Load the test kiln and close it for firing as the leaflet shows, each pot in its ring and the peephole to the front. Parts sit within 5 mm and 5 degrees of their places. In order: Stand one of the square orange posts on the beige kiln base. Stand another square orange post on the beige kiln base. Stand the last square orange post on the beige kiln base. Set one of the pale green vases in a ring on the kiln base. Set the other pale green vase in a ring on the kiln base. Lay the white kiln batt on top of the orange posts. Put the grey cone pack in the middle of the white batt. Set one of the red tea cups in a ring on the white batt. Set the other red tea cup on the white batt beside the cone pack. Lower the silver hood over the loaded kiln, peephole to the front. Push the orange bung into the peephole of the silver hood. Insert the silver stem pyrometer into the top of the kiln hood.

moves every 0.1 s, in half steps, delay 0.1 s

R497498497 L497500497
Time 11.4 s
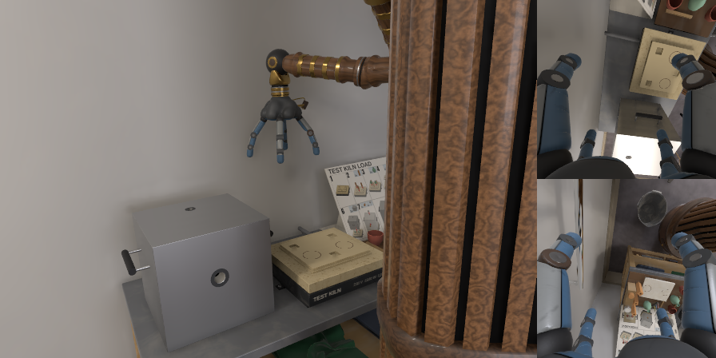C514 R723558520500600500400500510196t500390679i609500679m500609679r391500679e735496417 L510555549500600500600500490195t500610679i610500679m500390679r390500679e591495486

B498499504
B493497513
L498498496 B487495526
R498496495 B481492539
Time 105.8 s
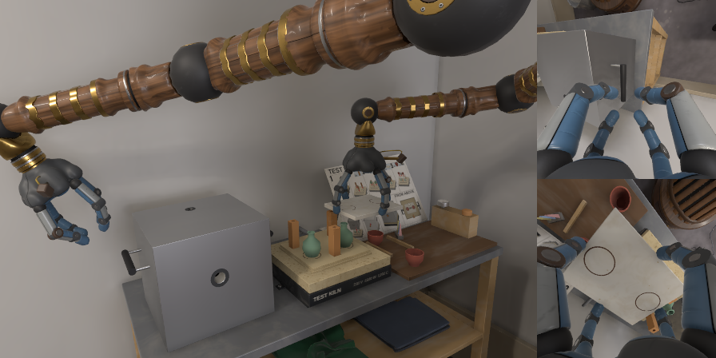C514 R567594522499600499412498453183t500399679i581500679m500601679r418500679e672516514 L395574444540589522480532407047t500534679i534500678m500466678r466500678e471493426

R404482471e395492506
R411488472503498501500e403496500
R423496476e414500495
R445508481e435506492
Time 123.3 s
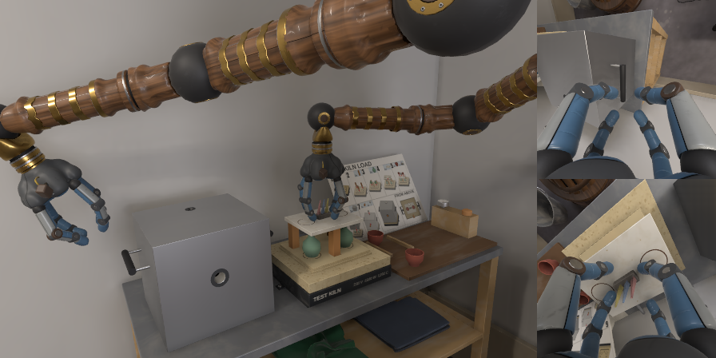C514 R538596514500600500438500578098t500455679i539500685m500573679r458500681e642529509 L395574444540589523481532407047t500534679i534500678m500466678r466500678e471493425

R504438498i506500499r499500499
R504426498i506500499e491464515
R504432498i506500499r498500498e491464515
R504452498i506500499e491476509
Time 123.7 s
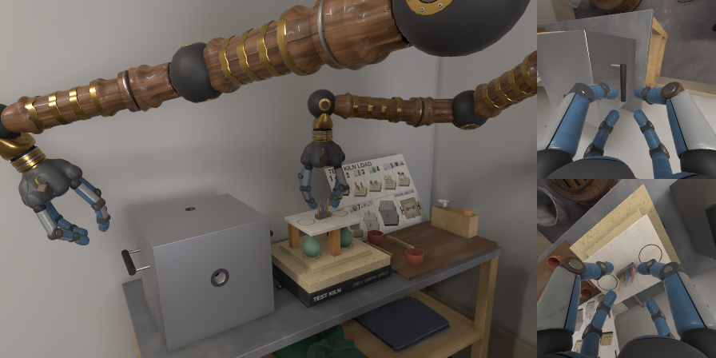C514 R538585514500600501438500578098t500455679i542500683m500573679r457500681e642524511 L395574444540589522480532407047t500534679i534500678m500466678r466500678e471492426

R502474499i506500499r498500499e493488503
Ri506500499
R504498500500502500500i503500498
R504500498i500500498
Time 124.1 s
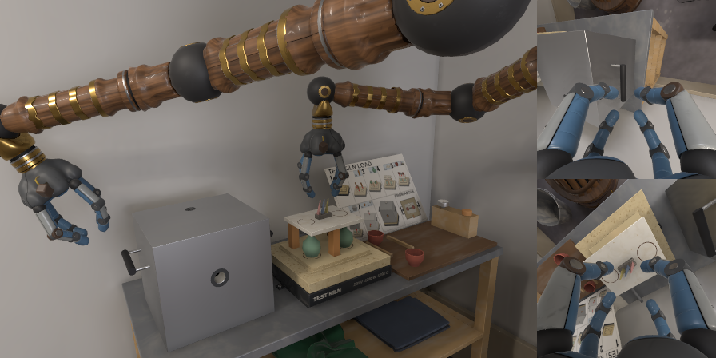C514 R538578514500600500438500578098t500455679i548500682m500573679r456500679e642521512 L395574444540589522480532407047t500534679i534500678m500466678r466500678e471492426

Ri498500498
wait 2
R504498500
hold
R504498500
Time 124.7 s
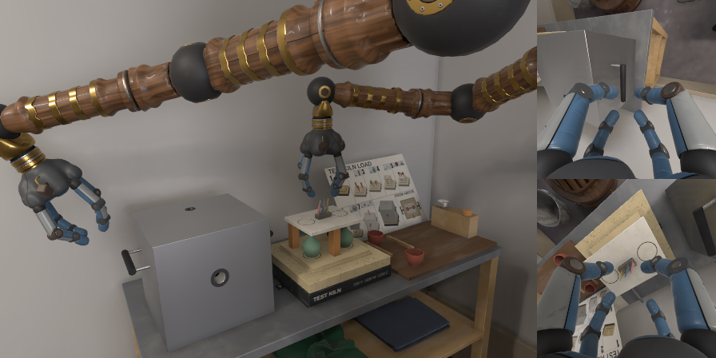C514 R538578514500600501439500579098t500455679i547500679m500573679r455500679e642521512 L395574444540589522480532407047t500534679i534500678m500466678r466500678e471492426

hold
hold
R513488505i498500500m500497500
R524482515500498500500m500492500
R542488529500490500500m500488500
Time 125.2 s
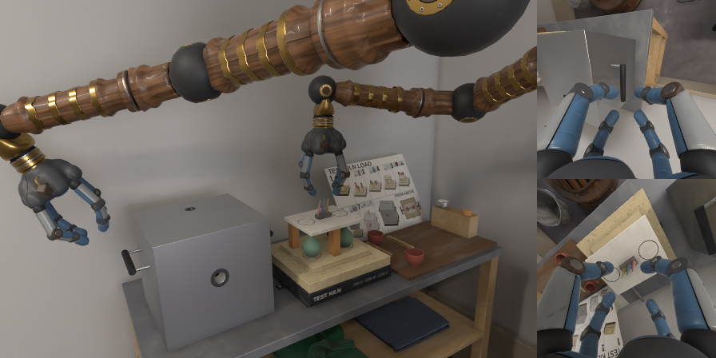C514 R541576516500600501438500579095t500455679i546500679m500570679r455500679e644520513 L395574444540589523480532407047t500534679i534500678m500466678r466500678e471492426

R555502539498480501500m500488500e547494507
R569512550498474501500m500488500e560494506
R576520556500472500500m500487500e563498502
R577524558500472500500m500487500e562498501
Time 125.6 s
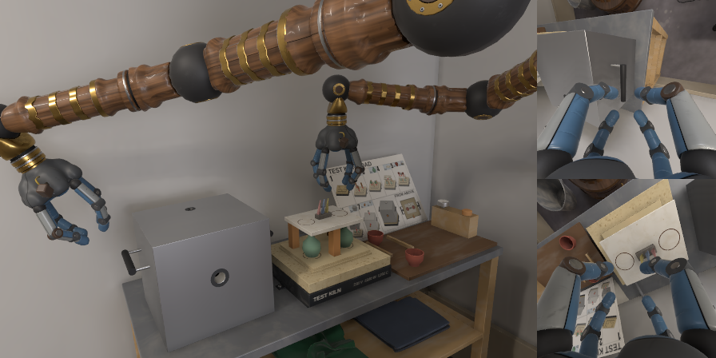C514 R552578525500600500427500568082t500455679i545500679m500557679r455500679e654519514 L395574444540589522480532407047t500534679i534500678m500466678r466500678e471492426

R576524556500474500500t500502499i496500499m500498499r503500499 L504498498
R577522558500474500500t500501500i499500500m500494500r500500499
R578526557500474500500t500499500m500496500
R578530555500474500500r499500500e550496495
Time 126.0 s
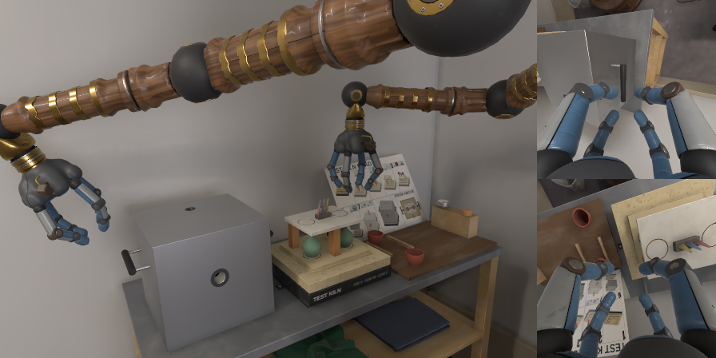C514 R568584538500600500414500551072t500456679i543500679m500548679r456500678e669520513 L395574444540589522481532407047t500534679i534500678m500466678r466500678e471493425

R573534555500474500500t500499500i501500500e543496494
R567546551500474500500e535504491
R559562543502474499500e526514488
R545576532502484499500e513528485
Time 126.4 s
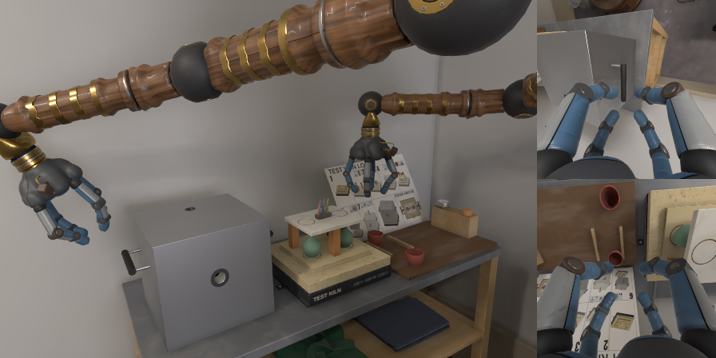C514 R583593550500600499406500533070t500455679i544500679m500545679r455500678e680520511 L396574444540589522480532407047t500534679i534500678m500466678r466500678e471492425

R534584522e502532486
R520588511e492536486
R511584504e483536486
R504568500e482530489
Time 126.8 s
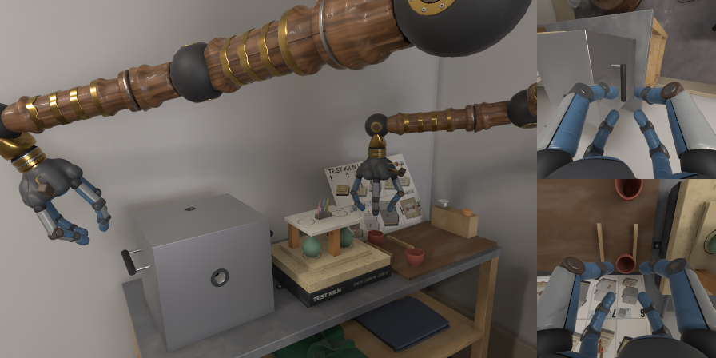C514 R590614554500600499404500528070t500455679i544500679m500545679r456500678e682528507 L396574444540589522480532407047t500534679i534500678m500466678r466500678e471493426

R501546497
R499522498
R501506497
hold
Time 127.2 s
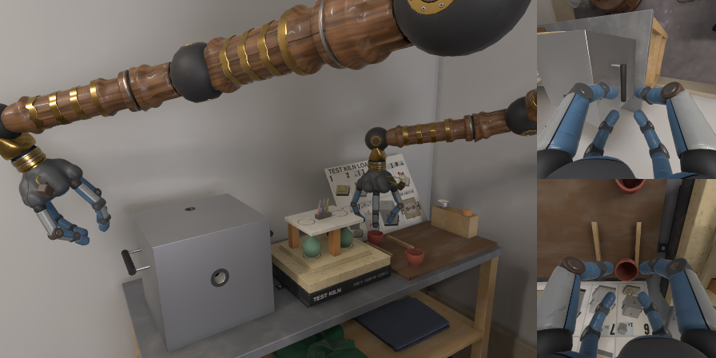C514 R590621554500600500404500528070t500455679i544500679m500545679r456500678e681531506 L395574444540589522480532407047t500534679i534500678m500466678r466500678e471493426

hold
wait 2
R499498498
hold
hold
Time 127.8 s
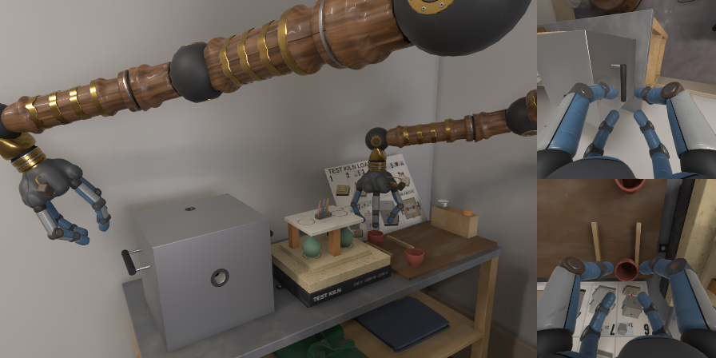C514 R590621554500600500404500529070t500455679i544500679m500545679r456500678e681531506 L395574444540589522480532407047t500534679i534500678m500466678r466500678e471493425

hold
R502514499
R502530499
R502544499
R502548499
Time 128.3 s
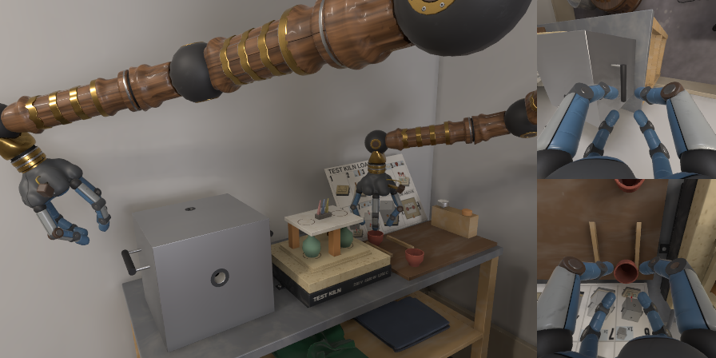C514 R589626554500600500404500529070t500455679i544500679m500545679r456500678e679534505 L395574444540589522480532407047t500534679i534500678m500466678r466500678e471493425

R503540497
R504528498
R502520499e488504499
R502516499e487502501
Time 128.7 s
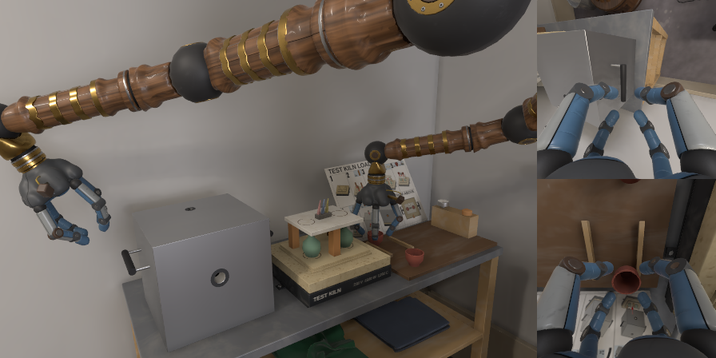C514 R589633554500600500404500529070t500455679i544500679m500545679r456500678e678537503 L395574444540589522480532407047t500534679i534500678m500466678r466500678e471493426

R502508499
hold
hold
hold
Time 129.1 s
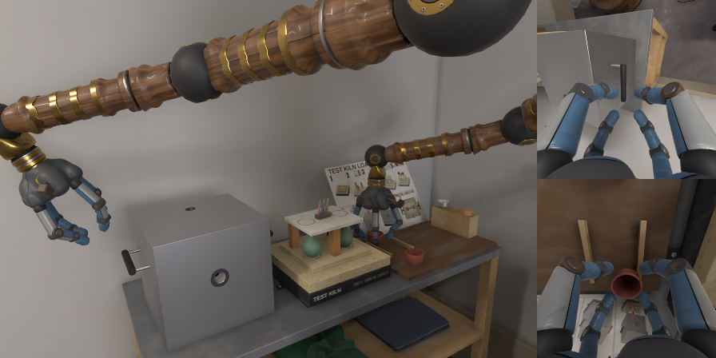C514 R590636554500600500404500529070t500455679i544500679m500545679r456500678e677537503 L395574444540589522480532407047t500534679i534500678m500466678r466500678e471493426

Rt500505500i495500500m500494500r505500500
Rt500511500i489500500m500488500r510500500
Rt500511500i488500500m500487500r511500500
Rt500501500i498500499m500497499r502500500
Rt500505498i492500497m500491496r508500497
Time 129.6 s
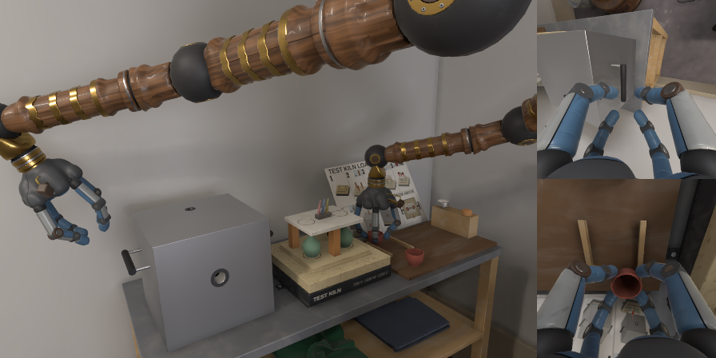C514 R590636554500600500404500529050t500465679i535500679m500535680r464500679e677537503 L395574444540589522480532407047t500534679i534500678m500466678r466500678e471493426

Rt500510495i485500493m500484492r515500493
Rt500514494i480500491m500480491r520500491
Rr518500492
R501490497i482500492
R501474497
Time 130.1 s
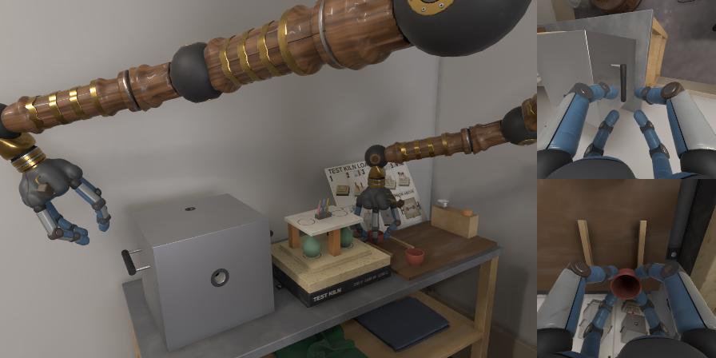C514 R590636554500600500404500529047t500466678i533500677m500532678r467500677e677537503 L395574444540589522480532407047t500534679i534500678m500466678r466500678e471493426

R502450499
R504426500
R503408501e513460518
R502400499e510454522
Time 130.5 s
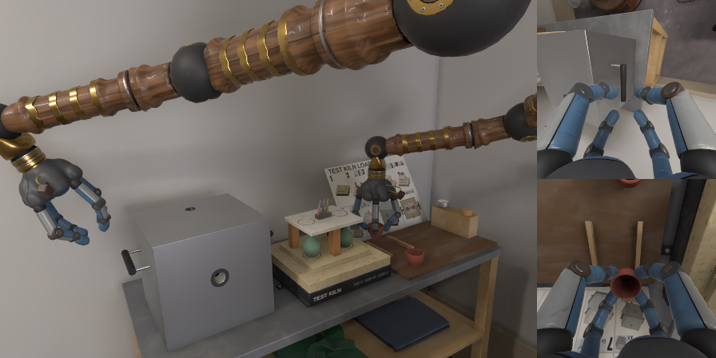C514 R590623554500600500404500529047t500466678i533500677m500532678r467500677e681532506 L395574444540589522480532407047t500534679i534500678m500466678r466500678e471493425

R501396497e507454521
R501396497e505454520
R495398494e498454521
R483398488e490454522
